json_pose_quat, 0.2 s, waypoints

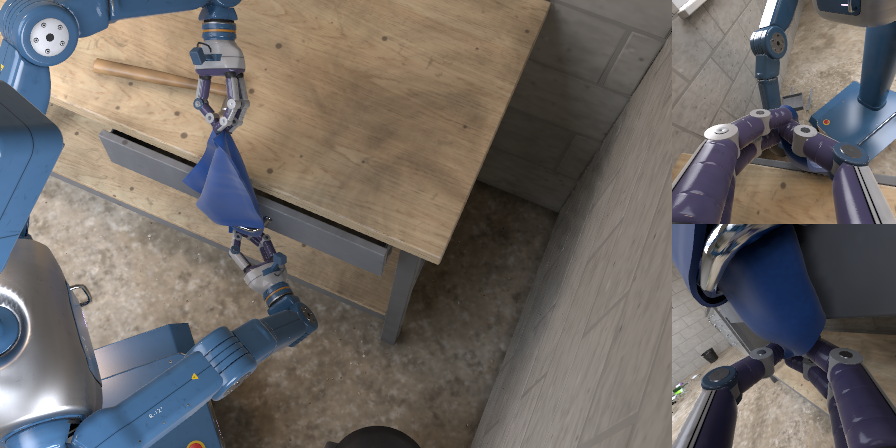R 485 220 721, -17 99 -2, 89 14 -43, 0, tips 0 -7 146, 12 5 147, -12 8 148. L 497 271 1089, -30 -81 -50, -76 52 -39, 0, tips 0 4 142, 12 -1 143, -12 -9 146. Camera 404 -500 2424, 15 36 -92, 94 -35 1
{"right": {"position": [0.485, 0.220, 0.721], "rotation": [0.623, -0.570, -0.429, -0.321], "gripper": 0.000, "thumb": [0.000, -0.007, 0.146], "index": [0.012, 0.005, 0.147], "middle": [-0.012, 0.008, 0.148]}, "left": {"position": [0.497, 0.271, 1.089], "rotation": [0.334, 0.314, -0.807, 0.373], "gripper": 0.000, "thumb": [0.000, 0.004, 0.142], "index": [0.012, -0.001, 0.143], "middle": [-0.012, -0.009, 0.146]}}

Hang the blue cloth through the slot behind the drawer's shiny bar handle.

{"right": {"position": [0.491, 0.214, 0.699], "rotation": [0.590, -0.583, -0.432, -0.355], "thumb": [0.000, 0.020, 0.129], "index": [0.012, -0.014, 0.136], "middle": [-0.012, -0.015, 0.136]}, "left": {"position": [0.490, 0.259, 1.063], "rotation": [0.333, 0.315, -0.807, 0.373], "thumb": [0.000, -0.012, 0.133], "index": [0.012, 0.009, 0.138], "middle": [-0.012, 0.008, 0.138]}}
